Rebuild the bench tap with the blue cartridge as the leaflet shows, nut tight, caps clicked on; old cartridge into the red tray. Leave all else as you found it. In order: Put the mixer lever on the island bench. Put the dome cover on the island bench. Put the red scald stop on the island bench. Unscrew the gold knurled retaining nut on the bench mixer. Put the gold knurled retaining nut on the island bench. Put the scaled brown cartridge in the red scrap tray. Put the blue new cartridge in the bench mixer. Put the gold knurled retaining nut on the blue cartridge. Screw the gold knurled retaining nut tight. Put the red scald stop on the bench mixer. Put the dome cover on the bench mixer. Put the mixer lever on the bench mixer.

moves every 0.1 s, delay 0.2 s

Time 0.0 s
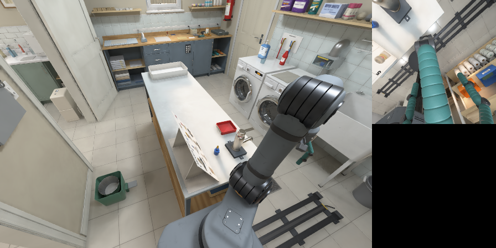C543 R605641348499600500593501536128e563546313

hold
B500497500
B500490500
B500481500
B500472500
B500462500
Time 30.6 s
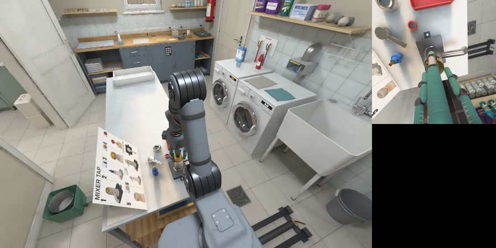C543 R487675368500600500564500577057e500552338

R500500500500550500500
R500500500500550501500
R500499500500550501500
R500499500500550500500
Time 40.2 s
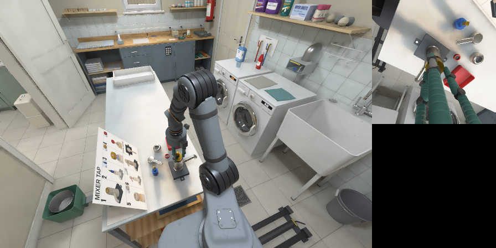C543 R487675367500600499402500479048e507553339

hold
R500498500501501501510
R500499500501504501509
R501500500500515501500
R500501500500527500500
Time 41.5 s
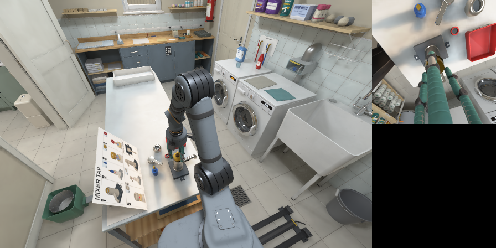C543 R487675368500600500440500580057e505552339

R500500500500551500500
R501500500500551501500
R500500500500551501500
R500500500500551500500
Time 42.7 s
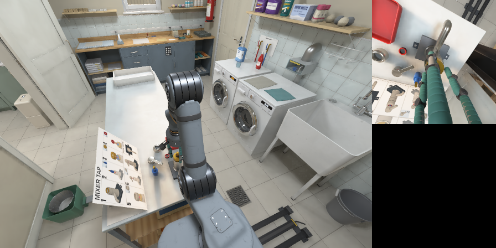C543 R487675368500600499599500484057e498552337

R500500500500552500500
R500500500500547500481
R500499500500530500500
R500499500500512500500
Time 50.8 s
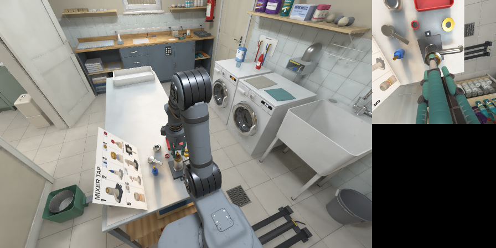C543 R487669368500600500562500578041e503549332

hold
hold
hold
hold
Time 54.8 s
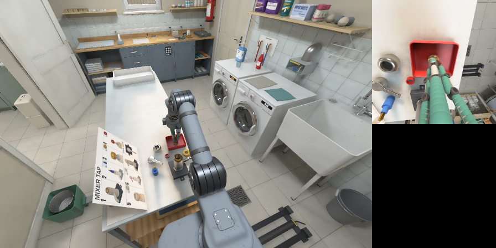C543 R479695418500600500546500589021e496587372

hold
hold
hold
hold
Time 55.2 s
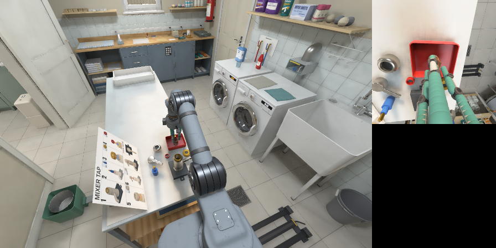C543 R479695418500600500546500589037e496588372

hold
R500491500
R500481500500500500507
R500474499
R499471497
R494475487500498500500
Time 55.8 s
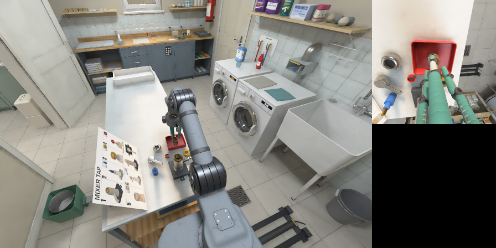C543 R479690417500600500546500589040e496585371

R487481475500496500500
R482486464499495500500
R479490458499495500500
R478494455499496500500
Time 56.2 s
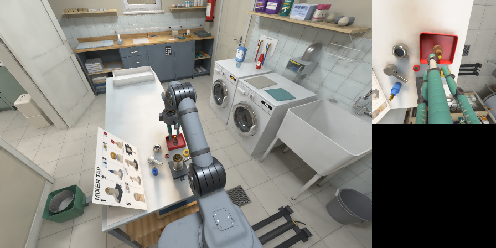C543 R475679410500600501542500591044e495575365

R478496454499496500500
R478498455499495500500
R478499455499495499500
R479501455499495499500
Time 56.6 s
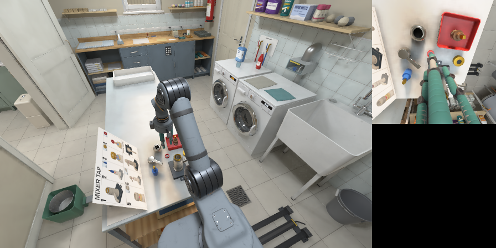C543 R466677390499600500536500593044e490565353

R479503455499495500500
R480505458499495500500
R482507462500495500500
R487511473500496500500
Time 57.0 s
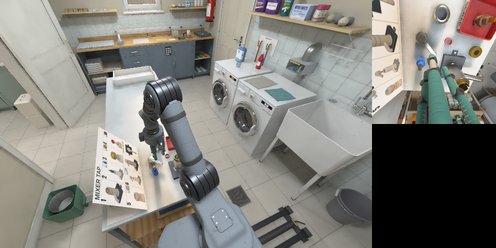C543 R457678370500600500528500596044e483559342

R492512484499497500500
R497508494
hold
R500500500
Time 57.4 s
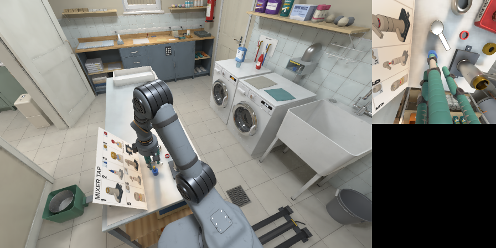C543 R452682359500600500523500597044e477559336

hold
R500500500
hold
R500504500
R500512500500499500500
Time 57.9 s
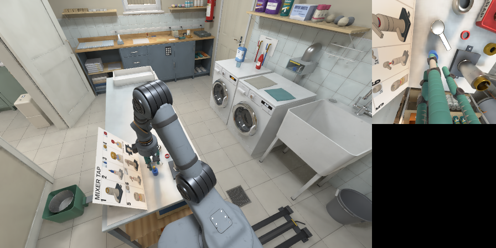C543 R452682359500600500523500597044e476560337

R500520500
R501526500500499500500
R501525500
R501518500500499500500
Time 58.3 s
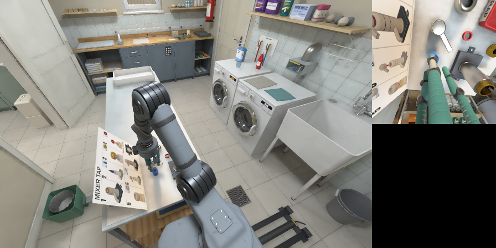C543 R452687359500600500522500598044e474563339

R500510500
R500504500
hold
hold
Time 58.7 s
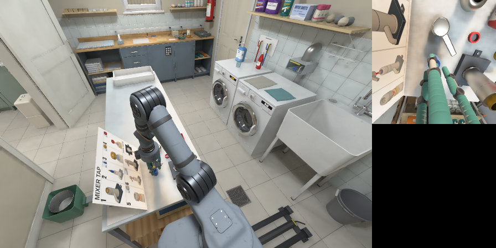C543 R453696359501600499521500598044e470568343

R500500500500500501469
hold
hold
hold
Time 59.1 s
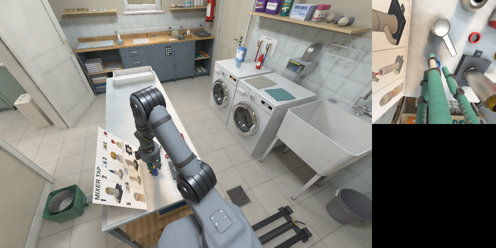C543 R453696359500600500520500598044e470568343

hold
hold
hold
hold
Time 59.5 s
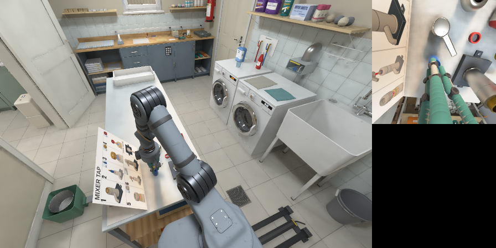C543 R453696359500600500521501598022e470568343

hold
hold
hold
hold
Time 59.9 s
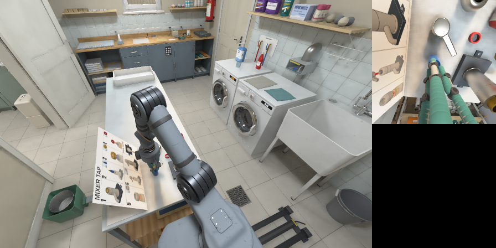C543 R453696359500600500520501598021e470568343

hold
R500490500
R501478500500498500500
R505466500500491499500
R509458501500484499500
R515454504500479500500
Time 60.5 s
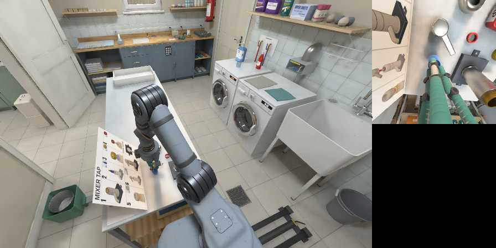C543 R453691359499600500519500598021e473565341

R522455506500475500500
R530460507500473499500
R535464508499473499500
R540470509499473499500
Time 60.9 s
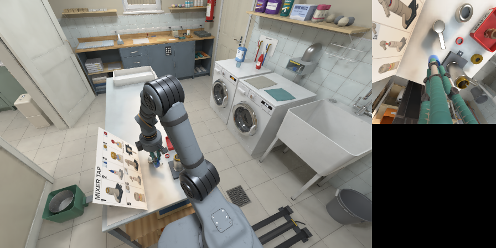C543 R459672361499600501488499599021e487554333

R543478510500474499500
R543489510500474499500
R537499508500474499500
R523507505500478499500
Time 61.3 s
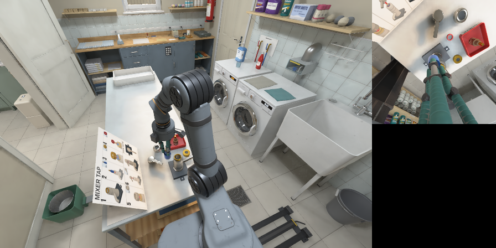C543 R473659364499600500454499589021e504548328

R509512503500483499500
R502509501500490499500
hold
hold
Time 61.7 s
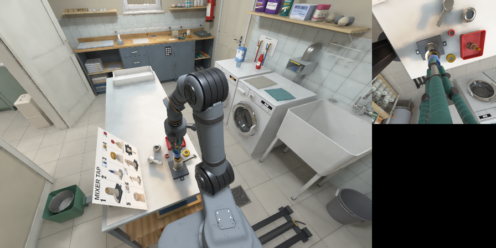C543 R487661368500600500424500565021e511548330

hold
R500502500
R500505501
R500505501
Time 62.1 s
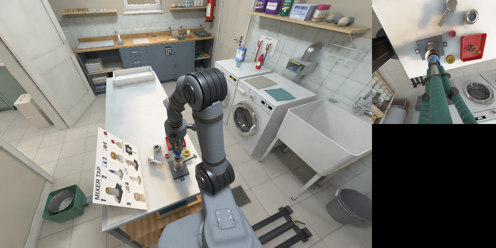C543 R487661368500600500422500563021e511548331

R500504500
R500504499
R500504500
hold
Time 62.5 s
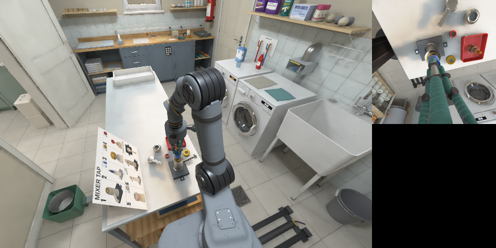C543 R487663368500600500422500563021e510549332

hold
hold
R500504500
R500508500
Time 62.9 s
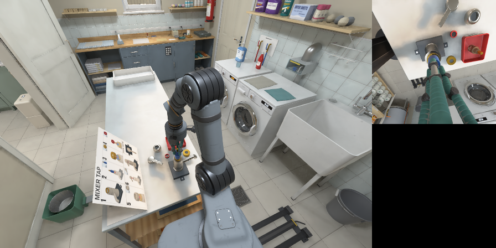C543 R487665368500600500422500563021e510549333

R500511500
R500512500
R500511500
R500509500
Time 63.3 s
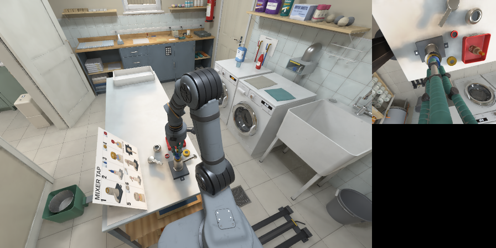C543 R487668368500600500422500563021e508550335

R500507500
R500505500
R500503500
hold
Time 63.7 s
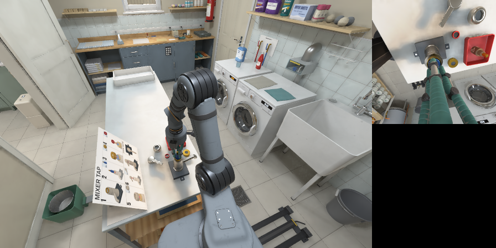C543 R487672368500600500422500563021e507551337

hold
R500502500500500500516
hold
hold
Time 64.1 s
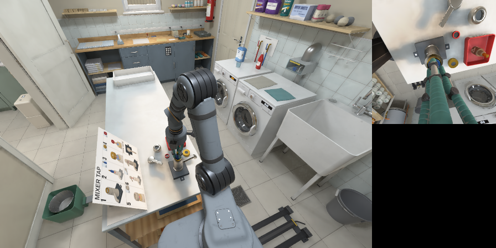C543 R487672368500600500422500563021e506552338

hold
hold
hold
R500494500
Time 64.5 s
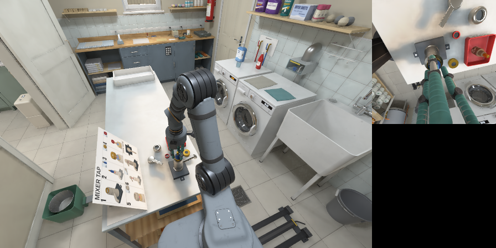C543 R487673368500600500422500563037e506552338

R500485500
R500476501500500500530
R501470501
R504474507500502500500
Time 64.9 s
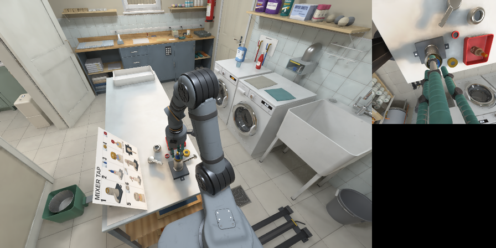C543 R487670368500600500422500563037e508551336

R508486518500505500500
R512502529499508500500
R515517537499510500500
R516527538500510500500
